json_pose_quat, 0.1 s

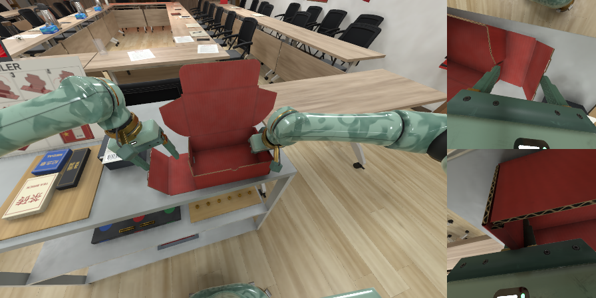R 557 -185 25, 45 5 -89, -10 99 0, 9. L 499 137 92, 3 -26 -96, -11 96 -27, 85. Base. Head -8 48. Camera 213 -9 438, 66 -9 -75, -13 -99 0
{"right": {"position": [0.557, -0.185, 0.025], "rotation": [0.230, -0.051, 0.972, 0.013], "gripper": 0.009}, "left": {"position": [0.499, 0.137, 0.092], "rotation": [0.008, -0.056, 0.989, -0.133], "gripper": 0.085}, "base": [0.000, 0.000, 0.000], "head": [-0.133, 0.843]}

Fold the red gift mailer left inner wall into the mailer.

{"right": {"position": [0.558, -0.185, 0.018], "rotation": [0.242, -0.051, 0.969, 0.017], "gripper": 0.007}, "left": {"position": [0.501, 0.115, 0.097], "rotation": [0.006, -0.052, 0.986, -0.160]}}
